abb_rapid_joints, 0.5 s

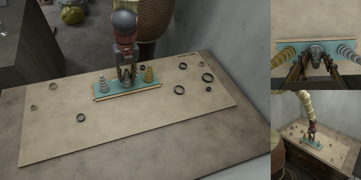R joints -22 28 44 88 0 20 -25, 513 196 82, 0 0 -100, 73 -68 0, 42. Torso joints 415. Camera 887 446 635, -50 -27 -83, -51 86 3
MoveAbsJ [-22.0,27.8,43.8,87.7,0.0,20.3,-25.0], vmax, fine, tool0;
g_MoveTo 42.1;
Set_torso [414.6];

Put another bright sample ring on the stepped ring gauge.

MoveAbsJ [-22.0,27.1,43.6,88.2,0.0,20.7,-25.0], vmax, fine, tool0;
g_MoveTo 53.3;
